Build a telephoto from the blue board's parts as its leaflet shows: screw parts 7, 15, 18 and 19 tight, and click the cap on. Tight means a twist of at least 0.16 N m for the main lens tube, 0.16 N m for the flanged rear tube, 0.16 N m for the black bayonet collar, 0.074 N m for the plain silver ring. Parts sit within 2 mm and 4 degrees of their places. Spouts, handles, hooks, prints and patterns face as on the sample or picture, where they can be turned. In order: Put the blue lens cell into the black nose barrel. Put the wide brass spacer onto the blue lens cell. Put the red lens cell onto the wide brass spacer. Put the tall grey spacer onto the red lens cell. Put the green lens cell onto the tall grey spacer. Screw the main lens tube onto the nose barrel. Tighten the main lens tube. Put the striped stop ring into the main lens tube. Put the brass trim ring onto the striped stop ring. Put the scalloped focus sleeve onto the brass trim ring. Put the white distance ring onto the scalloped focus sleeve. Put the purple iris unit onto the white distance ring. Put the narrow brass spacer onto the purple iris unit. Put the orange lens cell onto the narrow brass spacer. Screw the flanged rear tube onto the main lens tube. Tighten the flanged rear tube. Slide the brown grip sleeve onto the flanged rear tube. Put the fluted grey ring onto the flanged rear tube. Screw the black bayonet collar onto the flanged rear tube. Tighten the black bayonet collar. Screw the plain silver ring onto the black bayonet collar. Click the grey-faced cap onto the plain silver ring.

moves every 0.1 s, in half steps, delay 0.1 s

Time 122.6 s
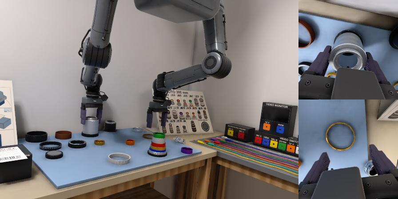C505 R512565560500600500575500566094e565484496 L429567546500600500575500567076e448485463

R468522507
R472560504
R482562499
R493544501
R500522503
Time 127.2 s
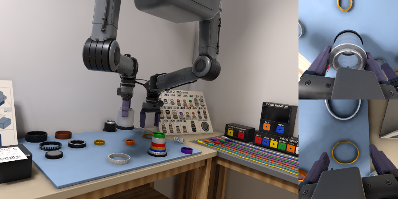C505 R503570569500600500575500566094e556487503 L478546517500600500493500600076e457489429

L573476457500462500500
L575476457500462500500
L575478457500464500500
L575482457499464498500
L575486457499462498500
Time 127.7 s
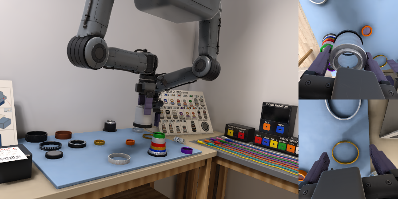C505 R503570569500600500575500566094e556487503 L498541504500600500459500591076e448488431

L574494458500462500500
L565506463500464500500
L543516474499472498500
L521518488499480498500
L508512497500488500500
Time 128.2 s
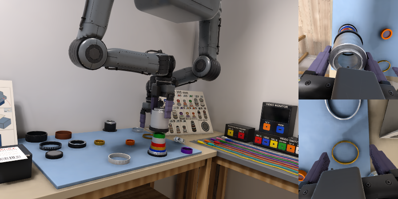C505 R503570569500600500575500566094e556487503 L513543496500600500434500575076e448488436

hold
hold
hold
L500514500
L501530502
L501544502
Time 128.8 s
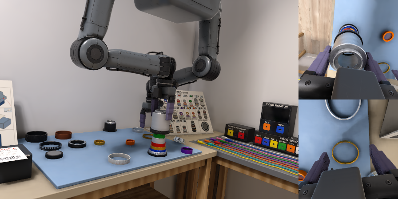C505 R503570569500600500575500566094e556487503 L513546496500600500433500574076e450489434

L498552501
L499554498
L502548499
L501538502
L500528503
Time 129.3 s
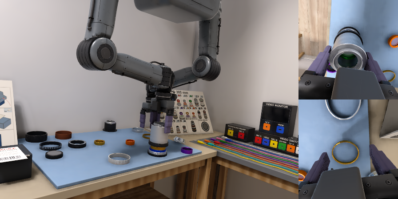C505 R503570569500600500575500566094e556487503 L513559496500600500433500574076e457489429

L500520500
L499514498
L499512498
L500512500500506500500
L501506502502532499500
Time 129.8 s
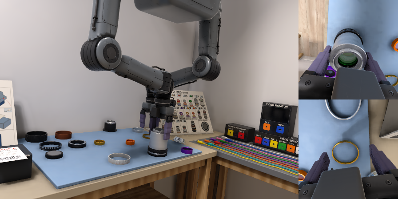C505 R503570569500600500575500566094e556487503 L513565496500600500433500574076e460489428

L501504502500562500500
L502504503500586500500e474502512
L501504502500600500500
L501504502500606500500
L501504502500606500500
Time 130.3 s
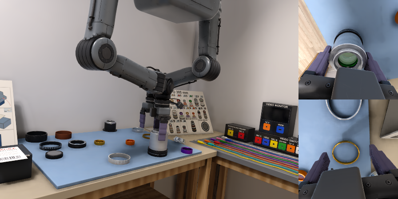C505 R503570569500600500575500566094e556487503 L513565496500600500498500600076e454489430

L501504502500606500500
L501504502500606500500
L501502502501606502500
L501502502501606502500
L501502502500608500500e485498537
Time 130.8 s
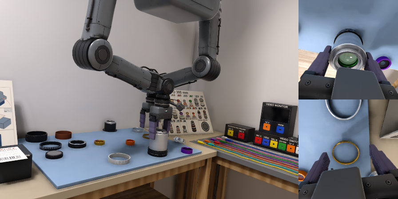C505 R503570569500600500575500566094e556487503 L513565496500600500583500556076e451489435

L501502502500606500500
L501502502502606499500
L501502502502606499500
L501502502502606499500
L501502502502606499500e479492564
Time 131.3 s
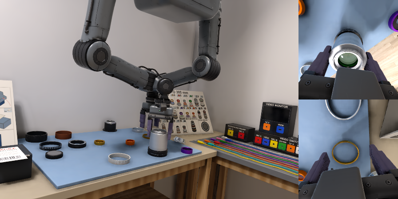C505 R503570569500600500575500566094e556487503 L513565496500600500592500460076e448488446

L501502502502608499500
L501502502500608500500
L501502502500606500500
L500502503500606500500
L500502503500606500500e480468582
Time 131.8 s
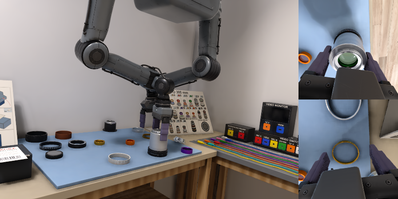C505 R503570569500600500575500566094e556487503 L513565496500600500516500401076e443484465

L500502503500606500500
L500502503500606500500
L500502503500606500500
L500502503500606500500
L500502503500606500500
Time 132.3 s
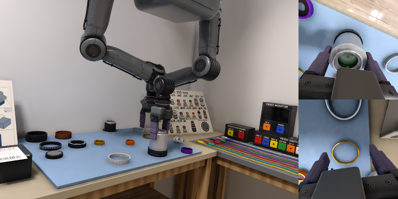C505 R503570569500600500575500566094e556487503 L513565496500600500425500434076e441474484

L500502503500606500500e504472545
L500502503500606500500e503488520
L500502503502606499500e501498504
L501502504502606499500e500500500
L501502504500606500500e500500500
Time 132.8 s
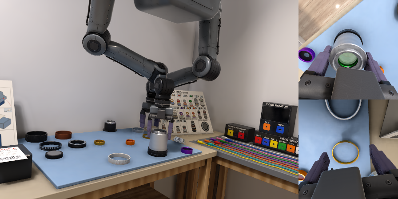C505 R503570569500600500575500566094e556487503 L513565496500600500404500527076e442471490

L501502504502602499500e500502497
L501502504502578499500
L501502504500550500510e500498503
L502500503500524500500
hold
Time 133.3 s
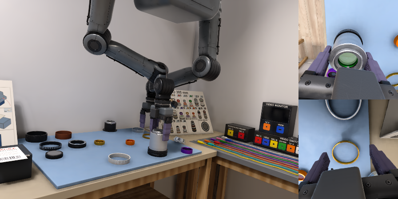C505 R503570569500600500575500566094e556487503 L513565496500600499445500583076e442471490

hold
hold
hold
hold
hold
L500498500500470500500
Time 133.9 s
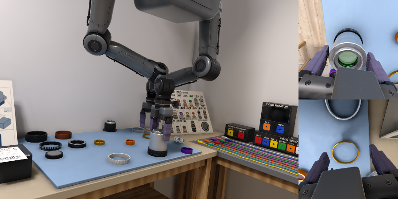C505 R503570569500600500575500566094e556487503 L513565496500600500446500584086e442471490

L500498500500436500500
L499500498500414500500
L499502498500402500500
L500502500500396500500e500536432
L500500500501396502500
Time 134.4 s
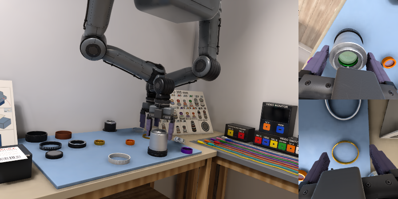C505 R503570569500600500575500566094e556487503 L513565496501600500402501518086e441479476

L499500498501398502500
L500500500501398502500
L500500500500398500500
L500500500500398500500
L500500500501396502500
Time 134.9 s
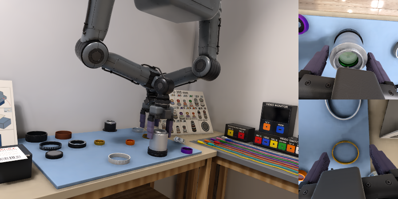C505 R503570569500600500575500566094e556487503 L513565496500600499431500428086e445486457

L502500499501396502500
L502500499502398499500
L500500500503398500500
L498498501501398502500
L500498500500398500500
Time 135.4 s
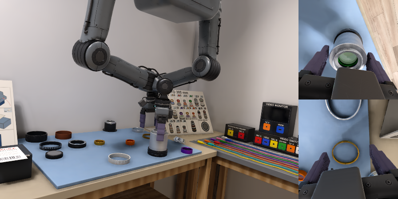C505 R503570569500600500575500566094e556487503 L513565496500600500523500403086e449489441

L501500502502398499500
L498500501501398502500
L500500500501398502500
L503500500500398500500
L500500500500398500500
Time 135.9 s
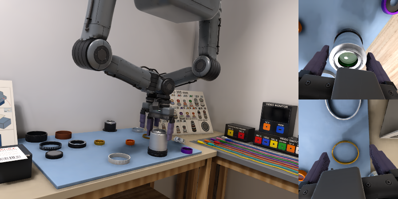C505 R503570569500600500575500566094e556487503 L513565496500600499594500465086e452489433

L500500500501398502500
L500500500501398502500
L500500500500398500500
L500500500500398500500
L498500501501396502500
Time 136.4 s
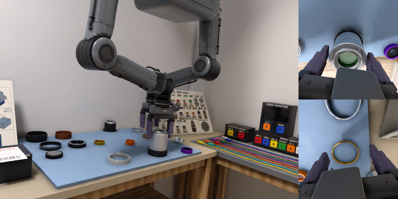C505 R503570569500600500575500566094e556487503 L513565496500600499581500559086e457489429

L500498500501398502500
L500498500501398502500
L500500500501398502500
L500500500501398502500
L500500500500398500500e536498495
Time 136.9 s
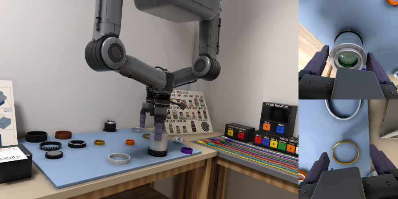C505 R503570569500600500575500566094e556487503 L513564496500600500495500600086e465488427

L500500500500402500500
L498500501501424502500
L500500500501454502500
L500500500500478500500
hold
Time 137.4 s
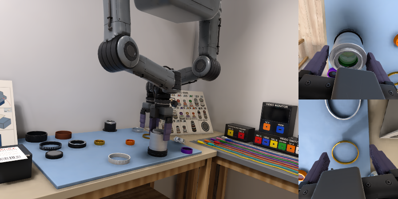C505 R503570569500600500575500566094e556487503 L513564496500600500439500579086e473488425

hold
L498500501500502500476
hold
L500502500
hold
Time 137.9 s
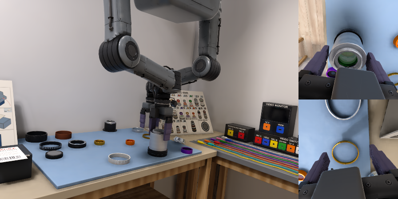C505 R503570569500600500575500566094e556487503 L513565496500600500439500579086e473488425

hold
hold
hold
hold
L500500500500532500500
L500502500500564500500
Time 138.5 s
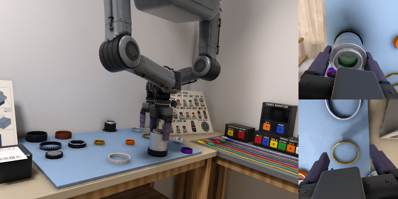C505 R503570569500600500575500566094e556487503 L513565496501600500447500585076e472488426

L500502500500586500500
L500504500500598500500
L500504500501604502500
L500504500501604502500
L500504500501604502500
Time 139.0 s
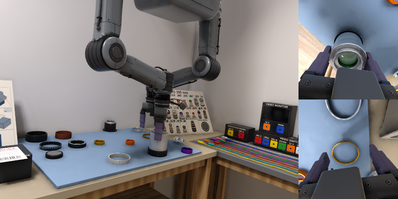C505 R503570569500600500575500566094e556487503 L513565496500600500534500594076e461489428

L500504500500606500500
L500504500500604500500
L499504498500604500500
L499504498500604500500
L499504498500604500500
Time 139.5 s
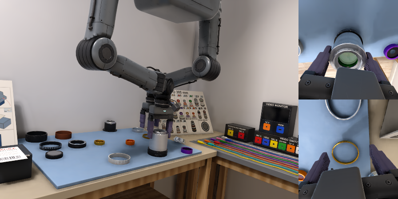C505 R503570569500600500575500566094e556487503 L513565496500600499597500523076e455489430

L499502498502606499500
L499502498502606499500
L499504498500604500500
L499504498500602500500e484500532
L499502498500604500500
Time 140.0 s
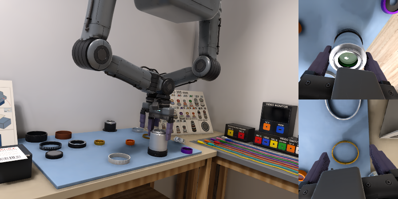C505 R503570569500600500575500566094e556487503 L513565496500600500572500431076e450489436

L497502500500604500500
L498502501500604500500
L500502503500602500500
L500502503500602500500
L500502503500604500500
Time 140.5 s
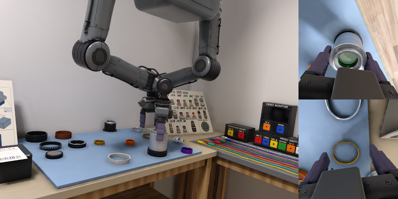C505 R503570569500600500575500566094e556487503 L513565496500600500483500402076e448488446

L500502503502604499500
L500502503500604500500
L500502503500604500500
L500502503500604500500
L501502504501602502500
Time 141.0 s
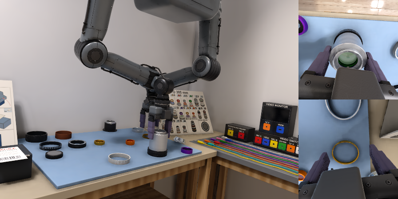C505 R503570569500600500575500566094e556487503 L513565495500600499408500461076e442484465

L501502504503602500500
L501502504502604499500
L501502504500604500500
L501502504502604499500
L501502504502598499500
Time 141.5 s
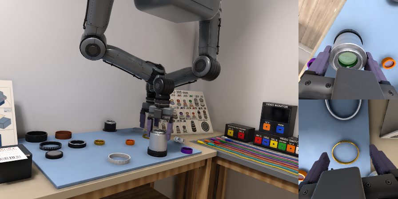C505 R503570569500600500575500566094e556487503 L512565495500600500417500556076e440474484

L501502504500576500500
L501502504500548500510e503488518
L501500504502522499500
hold
L501498504500500500500
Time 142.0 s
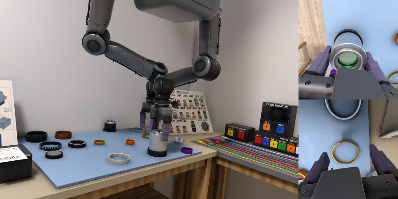C505 R503570569500600500575500566094e556487503 L512565496500600500446500584086e441471489

hold
hold
hold
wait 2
L502500499500468500500
L502500499500432500500
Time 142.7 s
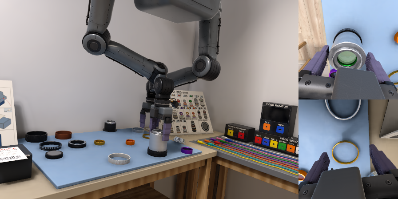C505 R503570569500600500575500566094e556487503 L513565496500600500438500578086e441472488

L499502498500410500500
L500502500501398502500e497538434
L500500500501392502500
L499500498500392500500
L498500501500392500500
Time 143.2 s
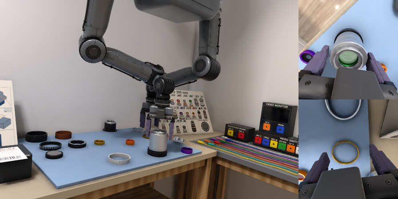C505 R503570569500600500575500566094e556487503 L513565496500600500400500494086e441481471

L500500500501392502500
L502500499501392502500
L502500499500392500500
L500500500500392500500
L500500500501392502500
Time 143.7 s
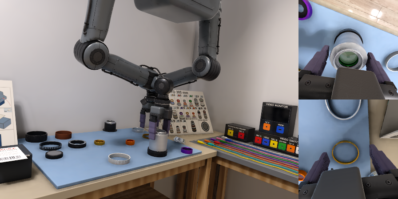C505 R503570569500600500575500566094e556487503 L513565496500600499455500411086e447487451

L500500500501394502500
L500500500503394500500
L500500500503392500500
L500500500500392500500
L500500500500394500500
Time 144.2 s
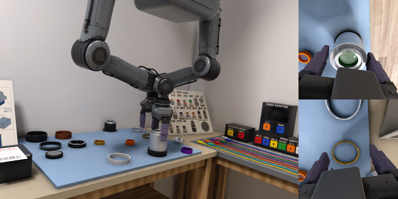C505 R503570569500600500575500566094e556487503 L512565496500600499554500416086e450489437

L500500500501394502500
L500500500501394502500
L500500500502392499500
L500500500502392499500
L498500501501392502500
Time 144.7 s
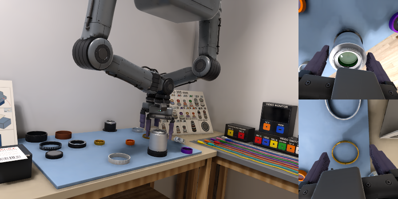C505 R503570569500600500575500566094e556487503 L512565496500600500600500503086e453488430

L501500502501392502500
L501500502500394500500
L500500500500394500500
L500500500501392502500
L500500500501392502500
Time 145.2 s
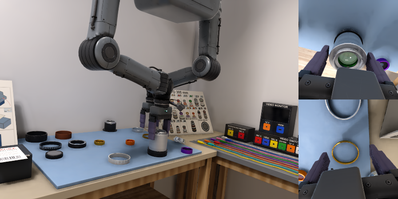C505 R503570569500600500575500566094e556487503 L512565496500600500548500587086e459488428

L500500500500392500500
L500500500500394500500e535500496
L500500500501398502500
L498500501500422503500
L500500500500452500500
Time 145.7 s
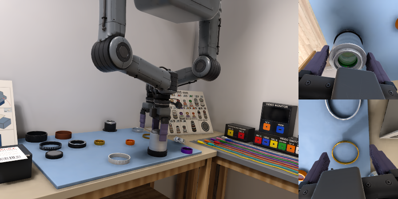C505 R503570569500600500575500566094e556487503 L512565496500600500458500591086e470488426

L498500501500476500500
hold
hold
L500500500500502500477
hold
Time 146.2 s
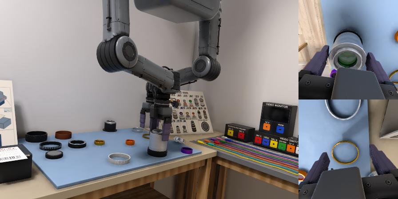C505 R503570569500600500575500566094e556487503 L512565496500600500448500586086e471488426

hold
hold
hold
hold
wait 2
L500502500500532500500
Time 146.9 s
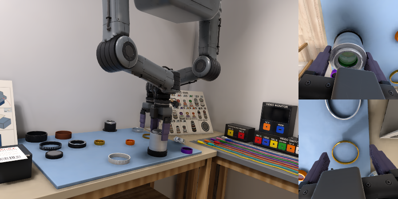C505 R503570569500600500575500566094e556487503 L512565496500600500449500586076e471488426

L500504500500568500500
L500504500500590500500
L500506500500600500500
L500506500500606500500
L500506500501608502500
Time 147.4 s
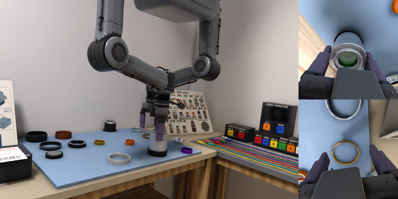C505 R503570569500600500575500566094e556487503 L512565496501600500518500598076e462489427

L500506500501608502500
L500506500500608500500
L500506500500608500500
L500506500500608500500
L500506500500608500500
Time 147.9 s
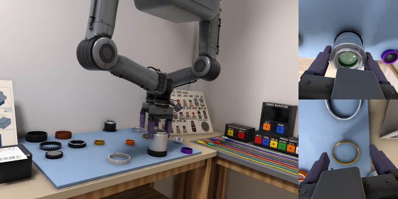C505 R503570569500600500575500566094e556487503 L512565496500600499593500536076e455489430

L500506500502608499500
L499506498502608499500
L499508498502608499500e479500529
L499508498500608500500
L497508500500608500500
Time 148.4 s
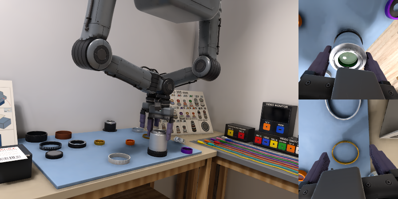C505 R503570569500600500575500566094e556487503 L513565496500600500580500440076e450489436

L497508500500608500500
L497508500500608500500
L497508500500608500500
L497508500500606500500
L498508501500606500500
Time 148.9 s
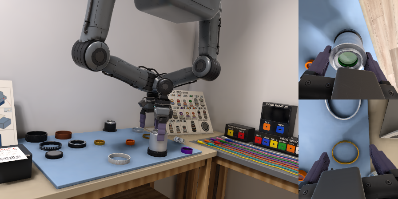C505 R503570569500600500575500566094e556487503 L513565496500600500491500400076e447488446

L498508501500608500500
L498508501500608500500
L498508501500608500500
L498508501500608500500
L498508501502608499500
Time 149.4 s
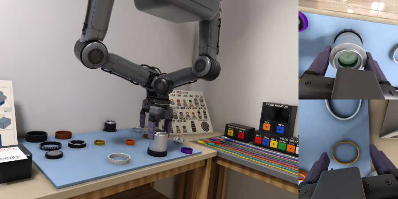C505 R503570569500600500575500566094e556487503 L513565496500600500410500456076e442483466

L498508501502608499500
L498508501502608499500
L500508503500606500500
L500508503500602500500
L498508501500578500500
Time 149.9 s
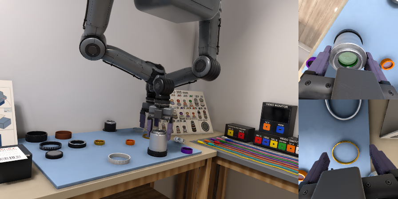C505 R503570569500600500575500566094e556487503 L513565495500600500415500552076e441474485

L498508501500552500500
L498508501500526500500
L498508501500510500500
hold
hold
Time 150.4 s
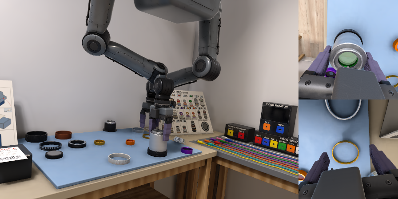C505 R503570569500600500575500566094e556487503 L512565495500600500435500576076e441471489

L498504501500504500512
L498502501
hold
hold
hold
R500500500
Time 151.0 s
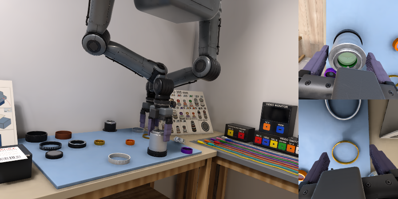C505 R503570569500600500575500566094e556487503 L512565496500600500436500577088e441471490

hold
hold
R502504493 L500484500500478500506
R505510484 L498464501500454500500
R508520471 L490442497500430500500
R509526465 L476426496500412500500e477512470
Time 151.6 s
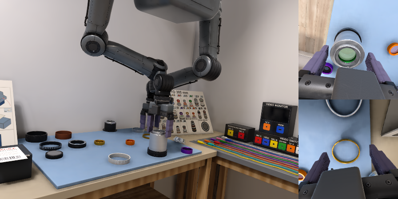C505 R504572565500600500575500566094e556487501 L511557496500600500415500553094e439473485

R508526474 L452430494500404500500e459484499
R503522488 L431444495501404502500e436452529
R499512496 L412462494500402503500e418430535
L403480489498400501500e409418530
L400494489498398501500e409422510
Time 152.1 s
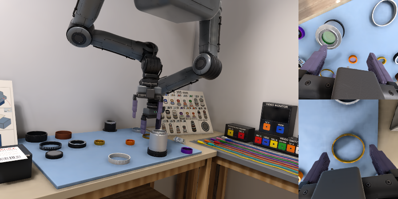C505 R505576561500600500575500566094e555486498 L492544494500600501407500464094e420460490

L400504489500398500500e409450464
L403512489500398500500e411480417
L403520489499400498500e420498387
L403524489500400500500
L402528487500400500500
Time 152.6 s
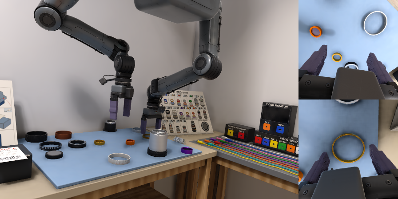C505 R505576561500600500575500566094e555486498 L465548491500600500478500403094e398453468

L403530489500400500500
L404532491500400500500
L407534491500400500500e480486419
L409536490500400500500e488488429
L407538491501400502500e494494436
